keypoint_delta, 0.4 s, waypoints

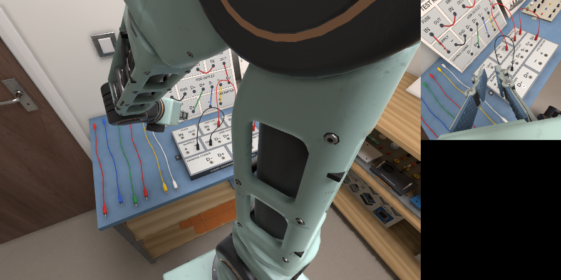R -96 425 479, 19 70 68, 96 -1 -26, 21. Base. Camera 684, 0 75 66, 100 0 0

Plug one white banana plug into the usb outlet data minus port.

R500500500 B501561500
